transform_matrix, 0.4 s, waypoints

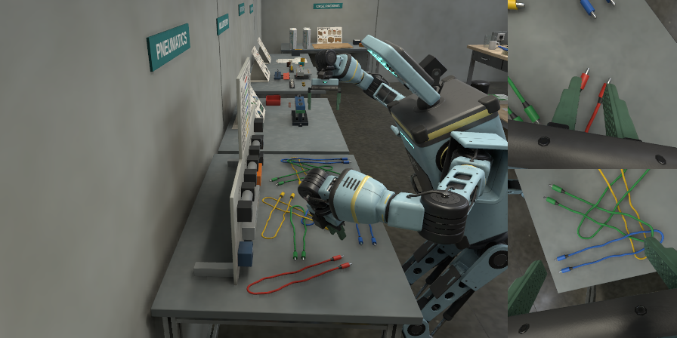R 405 -415 285, 2 25 -97, 100 -4 1, 110. L 426 311 109, -37 -31 -88, -63 77 0, 25. Base. Camera 595 1331 761, 6 -91 -40, -100 -6 -2
right matrix: 0.036 0.999 0.019 0.405 0.968 -0.040 0.246 -0.415 0.247 0.010 -0.969 0.285; gripper: 0.110
left matrix: -0.677 -0.635 -0.372 0.426 -0.555 0.773 -0.307 0.311 0.483 -0.001 -0.876 0.109; gripper: 0.025
base: 0.000 0.000 0.000

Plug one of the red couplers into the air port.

right matrix: 0.036 0.999 0.020 0.405 0.968 -0.040 0.247 -0.415 0.247 0.010 -0.969 0.285
left matrix: -0.773 -0.453 -0.444 0.424 -0.392 0.891 -0.228 0.298 0.499 -0.002 -0.867 0.023
